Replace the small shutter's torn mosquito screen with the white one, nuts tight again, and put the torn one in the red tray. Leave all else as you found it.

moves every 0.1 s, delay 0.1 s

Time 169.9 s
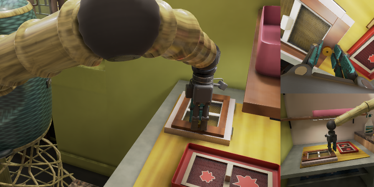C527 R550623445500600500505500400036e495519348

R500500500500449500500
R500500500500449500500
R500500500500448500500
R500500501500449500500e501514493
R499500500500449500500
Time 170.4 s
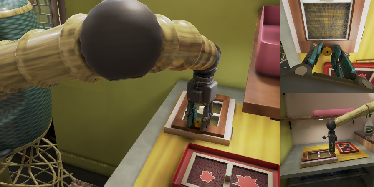C527 R550623445500600500589500455036e496527344

R500500500500449500500
R500500500499448500500
R500499501499449500500
R500499501500449500500
R500500500500449500500e501512495
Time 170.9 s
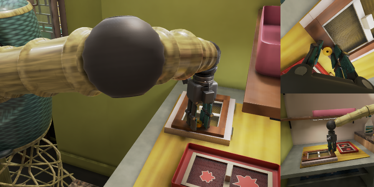C527 R550623445500600500592500538036e496531343

R500500500500449500500
R500500500500449500500
R499500501500448500500
R499500500500448500500
R500499500500449500500
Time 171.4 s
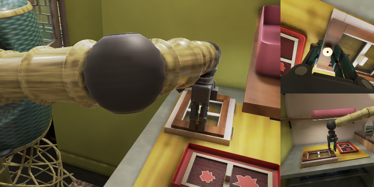C527 R550623445500600500522500598036e497536341

R500500500499450500500e501509497
R500500501499464500500
R500500501500484500500
hold
R499500500500500500477
